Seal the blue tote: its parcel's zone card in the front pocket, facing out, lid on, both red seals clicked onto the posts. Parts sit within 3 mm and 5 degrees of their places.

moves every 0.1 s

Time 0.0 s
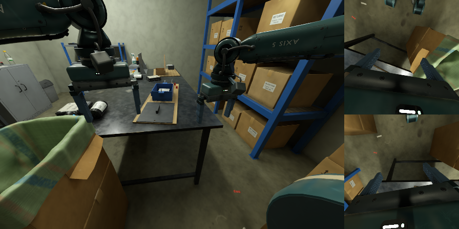C532 R538556337500600500406499467110e597492291 L463540314500600501406500466110e408498264 E480531

hold
E507500
E527501
E556503
E588505
E617506
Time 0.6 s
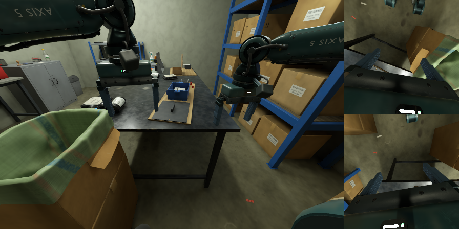C533 R558556329499600500401499484110e607492272 L479540319500600501401500483110e416498280 E491532

E641507
E657508
E664509
E662509
E651508
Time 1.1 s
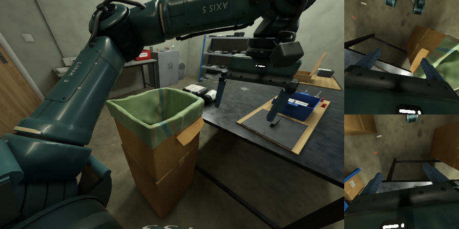C535 R614555258499600500420499559110e609491183 L553539307500600501419500559110e481497324 E536534

E631507
E604505
E571503
hold
hold
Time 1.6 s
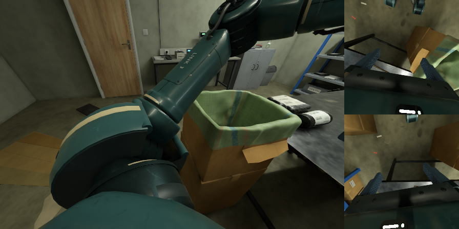C536 R615554196500600500461499592110e572491134 L586538270501600500460500592110e533496321 E567536

hold
hold
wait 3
E494500
E475499
E445498
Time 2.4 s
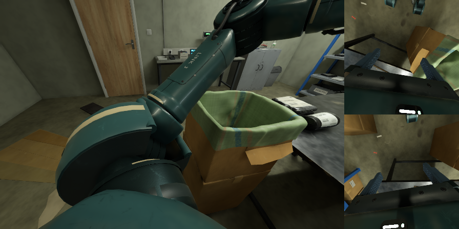C536 R615554197500600500460499592110e572491135 L586538270501600500460500591110e533496321 E567536

E411496
E380495
E359494
E349494
E351494
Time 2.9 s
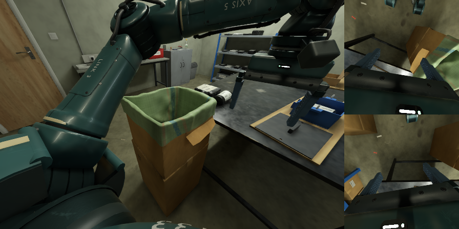C535 R612555266499600500416499554110e612491190 L547539310500600501415500553110e474497323 E532534

E366494
E391495
E426496
hold
hold
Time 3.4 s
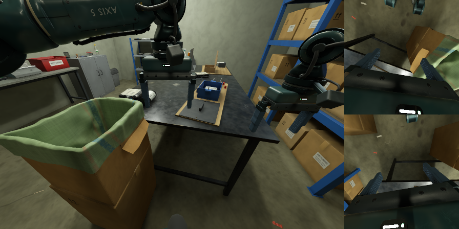C534 R575556317499600500400499502110e614492253 L496539322500600501400500501110e428498294 E501533

hold
hold
hold
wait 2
R504492497
R509482493
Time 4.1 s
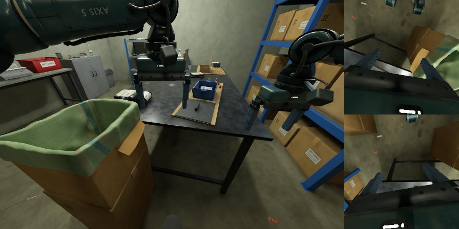C534 R574555318500600500400500500110e614492254 L494539322500600501400500499110e426498293 E500533

R515469489
R520460485
R522455483
R523453482
R523452483
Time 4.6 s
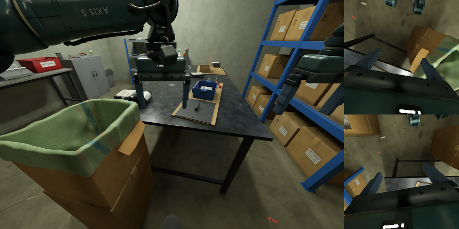C534 R583537311499600500400499500110e617492243 L494539322500600501400500499110e426498293 E500533

R523452483
R523454483
R521458484
R517466487
R512476491e493492494
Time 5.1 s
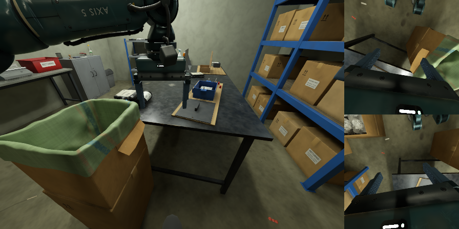C534 R594513302499600500400499500110e616490237 L494539322500600501400500499110e426498293 E500533

R506487496
hold
hold
hold
hold
B499502504
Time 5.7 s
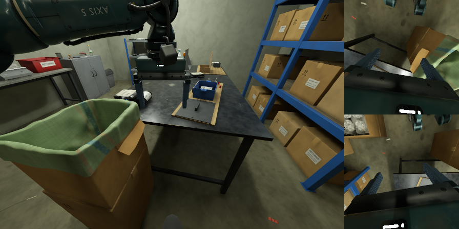C534 R597508301499600500400499500110e615488236 L494539322500600501400500499110e426498293 E500533

B497507512
B494512521
B491517529
B489522537
B486526544
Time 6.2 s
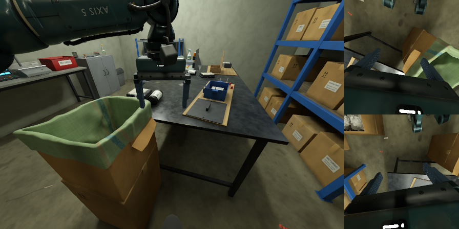C534 R597508301499600500400499500110e613488237 L494539322500600501400500499110e424498291 E500533

B484529551
B483532556
B482534560
R500500500 B480536563
B479537565
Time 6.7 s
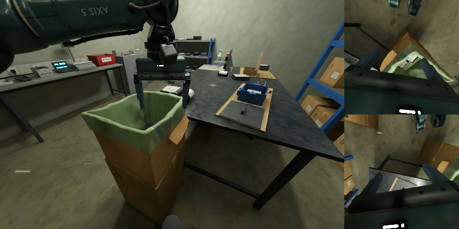C534 R597508301499600499400499500110e615488236 L494539322500600501400500499110e426498293 E500533

B479537566
B480537565
B480536563
B481534560
B482532556
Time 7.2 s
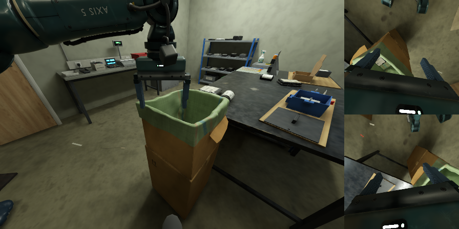C534 R597508301499600499400499500110e613488238 L494539322500600501400500499110e423498290 E500533

B484529551
B487526546
B489522539
B491518531
B493513522
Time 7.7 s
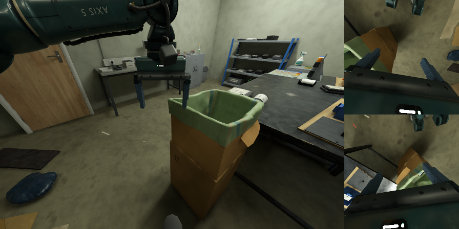C534 R597508301499600500400499500110e615488236 L494539322500600501400500499110e426498293 E500533

B496508514
hold
B503502501
B509504500
B515508501
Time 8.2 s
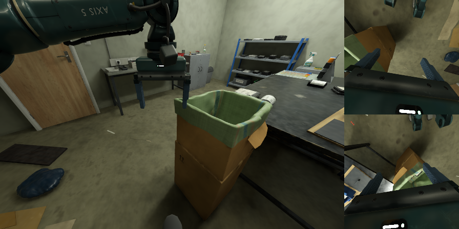C533 R597508301499600500400499500110e615488237 L494539322500600501400500499110e426498293 E500533

B521512502
B527515503
B532518504
B537520504
B542523504
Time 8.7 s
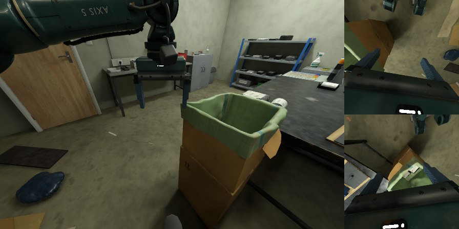C534 R597508301499600500400499500110e614488239 L494539322500600501400500499110e425498295 E500533

B547525505
B551528506
B555530506
B558531506
B560532506
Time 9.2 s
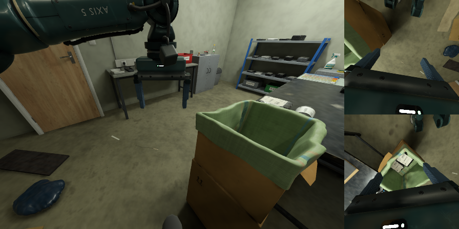C534 R597508301499600500400499500110e615488236 L494539322500600501400500499110e426498293 E500533

B562534507
B564536507
B566536507
B567536507
B567536507
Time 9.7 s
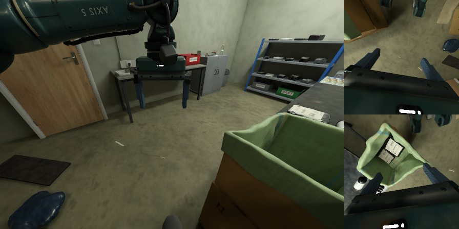C534 R597508301499600500400499500110e613488240 L494539322500600501400500499110e424498296 E500533

B566536507
B565536507
B564535507
B562534506
B559532506
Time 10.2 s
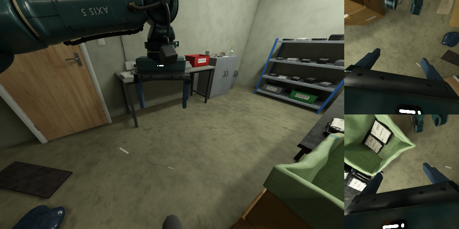C534 R597508301499600500400499500110e615488236 L494539322500600501400500499110e426498293 E500533

B556530506
B553528506
B548526505
B544524505
B539522504
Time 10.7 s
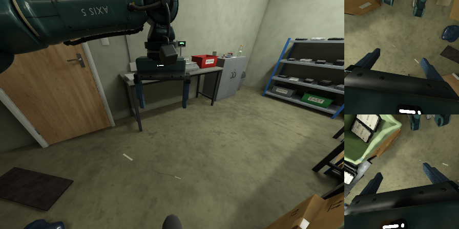C534 R597508301499600500400499500110e615488236 L494539322500600501400500499110e426498293 E500533

B535519504
B529516503
B524513502
B518510502
B511506501
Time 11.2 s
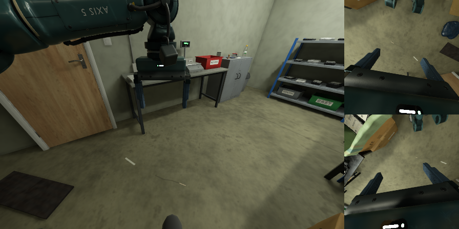C534 R597508301499600500400499500110e615488236 L494539322500600501400500499110e426498293 E500533

B505503501
hold
hold
hold
hold
hold
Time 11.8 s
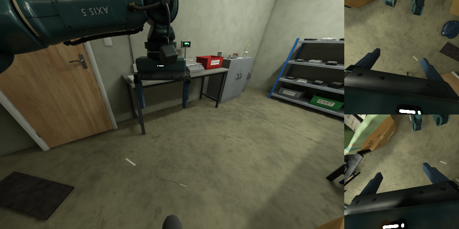C534 R597508301499600500400499500110e615488236 L494539322500600501400500499110e426498293 E500533

B502500499
B506500497
B510501495
B514501494
B518501492
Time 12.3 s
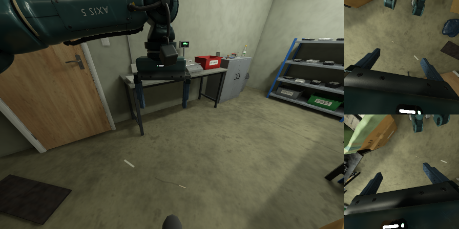C534 R597508301499600500400499500110e615488236 L494539322500600501400500499110e426498292 E500533

B522501490
B525502488
B529502487
B532502485
B536502484
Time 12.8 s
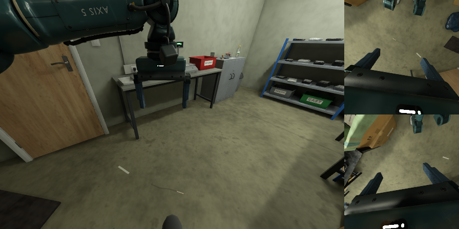C533 R597508301499600500400499500110e615488236 L494539322500600501400500499110e426498293 E500533

B539502482
B543502480
B546502479
B549502478
B552503476
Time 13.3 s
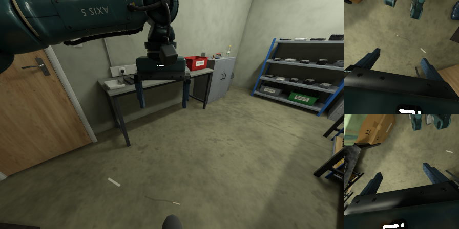C534 R597508301499600500400499500110e615488236 L494539322500600501400500499110e426498293 E500533

B555503474
B558503474
B560502473
B563502471
B565503470
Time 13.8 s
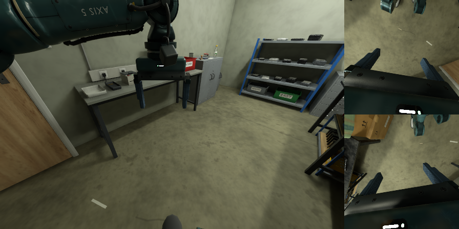C533 R597508301499600500400499500110e615488234 L494539322500600501400500499110e426498289 E500533

B567503469
B569503468
B571502467
B573503467
B574503466
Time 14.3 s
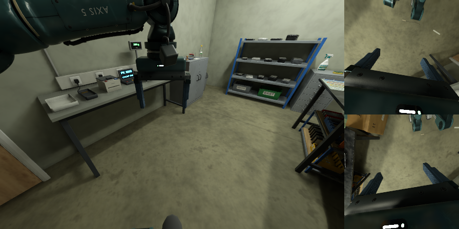C534 R597508301499600500400499500110e615488234 L494539322500600501400500499110e426498288 E500533

B575503465
B576503465
B578503465
B578503464
B579502464
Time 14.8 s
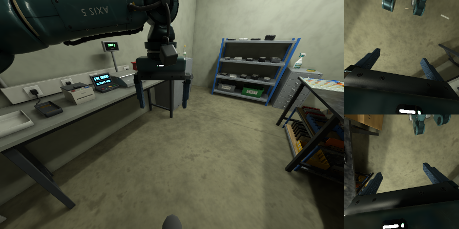C534 R597508301499600500400499500110e615488234 L494539322500600501400500499110e426498288 E500533

B579502463
B580503463
B579503464
B579503464
B579503464
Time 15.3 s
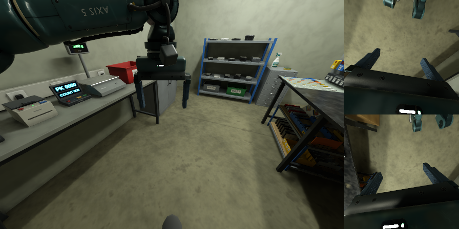C534 R597508301499600500400499500110e615488236 L494539322500600501400500499110e427498293 E500533

B578503464
B577503464
B576503465
B575503466
B574503466
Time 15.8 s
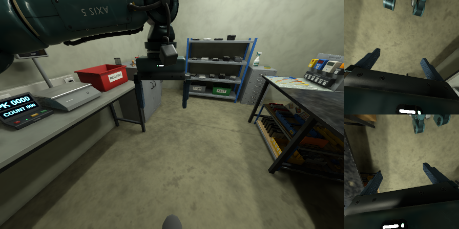C534 R597508301499600500400499500110e615488234 L494539322500600501400500499110e426498288 E500533

B573502466
B571502467
B569503469
B567503469
B565503470
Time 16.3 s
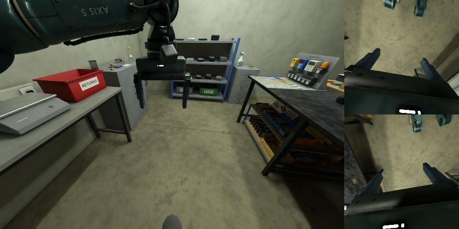C534 R597508301499600500400499500110e615488236 L494539322500600501400500499110e426498293 E500533

B562503471
B560503473
B557502474
B555502475
B552502476
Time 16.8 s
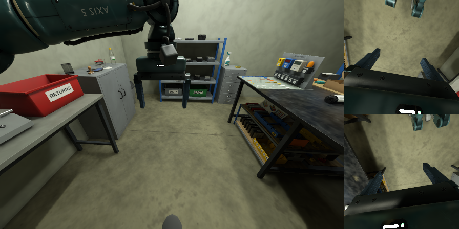C534 R597508301499600500400499500110e615488234 L494539322500600501400500499110e426498289 E500533

B549503478
B545503479
B542502481
B539502482
B535502484
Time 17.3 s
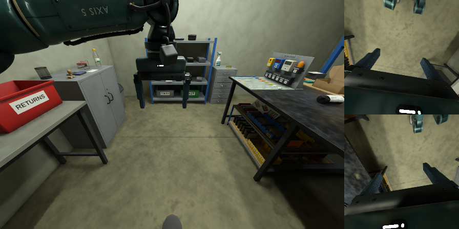C534 R597508301499600500400499500110e615488235 L494539322500600501400500499110e426498290 E500533

B532502485
B528501487
B525501488
B521501490
B517501492
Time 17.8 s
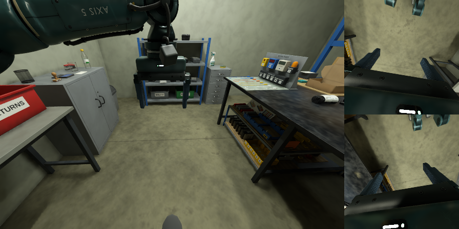C534 R597508301499600500400499500110e615488236 L494539322500600501400500499110e426498293 E500533

B513501494
B509501496
B506501498
hold
B503500499
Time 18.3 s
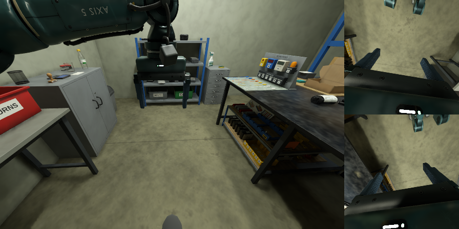C534 R597508301499600500400499500110e615488236 L494539322500600501400500499110e426498293 E500533

B505500498
B509501497
B513502497
B517502496
B521502495
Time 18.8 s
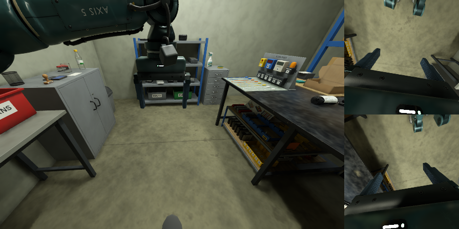C533 R597508301499600500400499500110e615488236 L494539322500600501400500499110e426498293 E500533

B525502494
B528503493
B531504493
B534504492
B538504491
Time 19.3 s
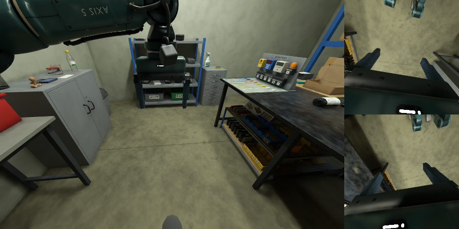C533 R597508301499600500400499500110e615488236 L494539322500600501400500499110e426498293 E500533

B541504490
B544504489
B547505488
B550505488
B552505487
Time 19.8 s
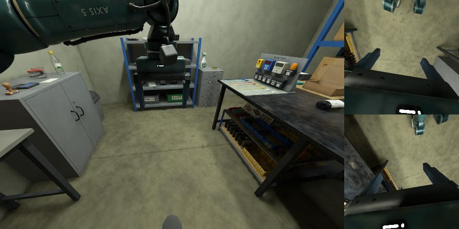C534 R597508301499600500400499500110e615488236 L494539322500600501400500499110e426498293 E500533

B555505487
B558506486
B561506485
B563506484
B565506484
